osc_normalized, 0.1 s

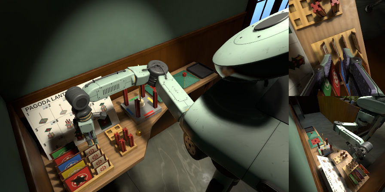R 617 246 185, 0 -1 -100, -91 42 0, 24. Base. Camera 56 422 889, 56 -50 -66, -69 -73 -4

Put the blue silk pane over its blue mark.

[0.017, 0.124, -0.019, 0.000, 0.003, 0.111, 0.60, 0.000, 0.000, 0.000]
